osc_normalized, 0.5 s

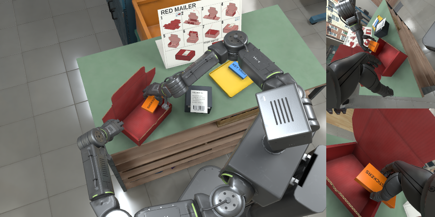R 527 -51 117, -1 0 -100, 99 14 -1, 52, tips 13 7 105, 17 72 106, 3 72 105, -11 72 102, -23 70 92. L 549 188 160, 26 -2 -97, 16 99 2, 72, tips 13 3 104, 18 -81 105, 3 -82 105, -11 -82 102, -23 -82 89. Base. Camera 165 423 1246, 24 -37 -90, -81 -58 2

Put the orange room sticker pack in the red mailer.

[0.055, 0.273, -0.551, 0.000, 0.000, 0.000, 0.06, 0.000, 0.000, 0.000, 0.000, 0.000, 0.000, 0.000, 0.000, 0.000, 0.000, 0.000, 0.000, 0.000, 0.000, 0.000, 0.001, 0.003, -0.001, 0.000, 0.000, 0.000, -0.78, 0.000, 0.000, 0.000, 0.000, 0.000, 0.000, 0.000, 0.000, 0.000, 0.000, 0.000, 0.000, 0.000, 0.000, 0.000, 0.000, 0.000, 0.000]
